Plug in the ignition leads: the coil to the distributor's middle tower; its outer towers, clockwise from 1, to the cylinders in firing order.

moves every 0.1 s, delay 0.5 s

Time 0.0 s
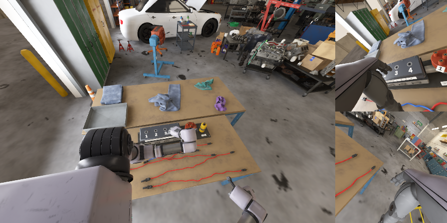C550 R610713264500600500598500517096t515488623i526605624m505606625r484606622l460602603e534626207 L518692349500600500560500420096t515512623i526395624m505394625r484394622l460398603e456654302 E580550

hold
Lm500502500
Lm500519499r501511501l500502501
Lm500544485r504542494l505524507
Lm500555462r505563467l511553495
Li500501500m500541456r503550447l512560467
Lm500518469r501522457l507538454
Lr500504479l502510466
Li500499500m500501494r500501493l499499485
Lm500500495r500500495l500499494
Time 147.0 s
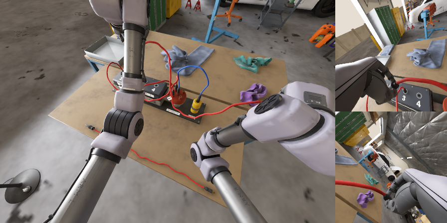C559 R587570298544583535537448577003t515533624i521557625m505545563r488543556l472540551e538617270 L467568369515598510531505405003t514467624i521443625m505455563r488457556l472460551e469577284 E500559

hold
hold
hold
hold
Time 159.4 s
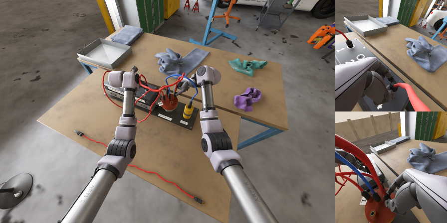C559 R513632360441573465467518593002t515534624i521557625m505545563r488543556l472540551e547610275 L465633375567573513551468420005t507469624i521444625m505455563r488457556l472460551e454617271 E500559

L502529492
R500512492
R500512492t504533484i497467480
R500512492498500499500
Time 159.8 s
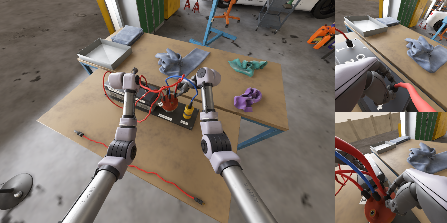C559 R513634360441573465467518593002t515534624i521557625m505545563r488543556l472540551e547611274 L465634375567573514551469420005t507470624i521445625m505455563r488457556l472460551e454618269 E500559

hold
hold
hold
R500509494t505536482i497465478 L503520493t512458480i497535477
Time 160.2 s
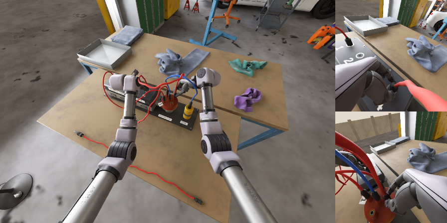C559 R513634360441573465467517593002t515534624i521557625m505545563r488543556l472540551e547611274 L465636375567573514551469420005t507470624i521445625m505455563r488457556l472460551e454619269 E500559

R500506495t506536481i497464477 L503521493t512457480i497536477
R500503496 L503521494t513457480
R500501497 L503521494
Li497536476
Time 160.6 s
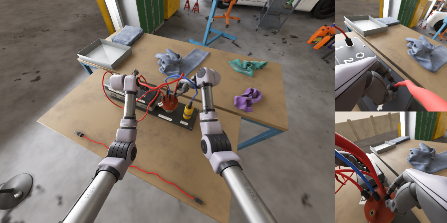C559 R513634360441572465467518593002t514534624i521557625m505545563r488543556l472540551e547611274 L465637375567573514551469420005t507470624i521445625m505455563r488457556l472460551e454619269 E500559

L503521494
hold
hold
hold
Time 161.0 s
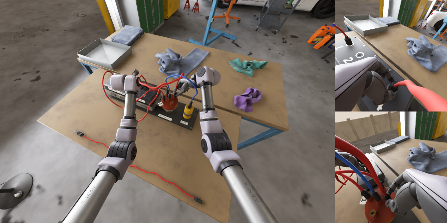C559 R513633360441572464467519593002t513535623i521557625m505545563r488543556l472540551e547610275 L465637375567573514551469420005t507470624i521445625m505455563r488457556l472460551e454618269 E500559

R501500499 L503514495
R501499500 L502508497
R500498501 L502502500
R500497502 L501497502
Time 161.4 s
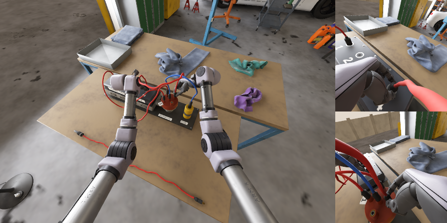C559 R513633360441572464467519593001t512535623i521557625m505545563r488543556l472540551e547610275 L465637376567573514551469420005t507470624i521445625m505455563r488457556l472460551e454618269 E500559

L501497502
R500497502t510536482 L501497502
hold
hold
hold
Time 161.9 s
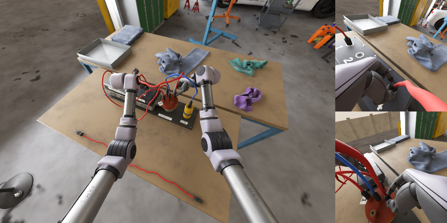C559 R513633361441572464467520592001t512535623i521557625m505545563r488543556l472540551e546608276 L465636376567573512551467420004t506469623i521444625m505455563r488457556l472460551e454616272 E500559

L500498503
Rt508526489i498473485 Li497538476
R500499502t502508498i499492497 L500499502t513473489i498526486m500500503r500501503l500501502
R500501501t500499500i500501500 L501500502t510495498i500503497m500500506r500501506l500501504
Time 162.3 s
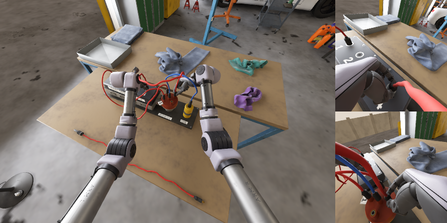C559 R513632361441572464467520592001t511535623i521557625m505545563r488543556l472540551e546608277 L465636376567573512551466421003t505467623i521443626m505455563r488457556l472460551e454615272 E500559

Lt508510501i501487500m500501511r500501507l501503506
R502499501i500501500 L499498501t508511501i501486500m500501509r500501506l500501505
R508489506t501500500 L492488501t510511501i501486500m500500508r500501505l500501505
R514476511t500497500i500502500 L484479500t505506500i500495500
R518465513t502493500i501506499m500499504r500499503l500499503 L479468499t501501500
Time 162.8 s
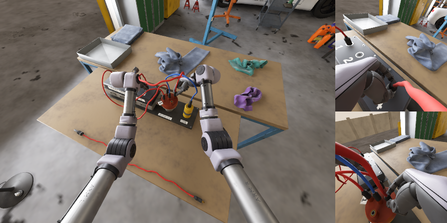C559 R513632361441572464467520592002t510534623i521557625m505545563r488543556l472540551e546608276 L465636376567573512551466421003t505467623i521443626m505456564r488458557l472460552e454616272 E500559

R519458513t503492501i501508500m500499506r500498506l500499504 L477460498500501500500i500502500
R518453511503501499500m500500506r500497507l500499504 L477454496501501501500
R517450509507501498500t502497501m500500506r500498506l500499505 L478451496501501503500m500500499
R516452507510502496500m500499505r500499504 L480451496502502504500m500500498
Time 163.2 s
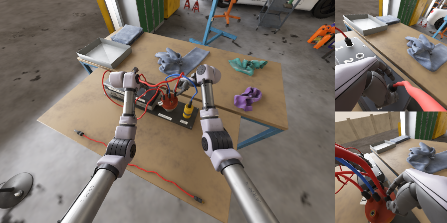C559 R515630362441572464467519592004t511533623i522559626m505545563r488543556l472540551e548604278 L463633375567573512550467420022t515479624i523427625m505457576r489460565l473462558e452615272 E500559

R517452506512502495500t501500500i500501500m500499504l500499503 L480449497503502505500
R518455502513503495500l500499502 L480449497503502507500
R519457497515503494500m500500501r500500501 L482451495504502508500m500500499
R521463490515504493500m500500501 L485456493505502509500
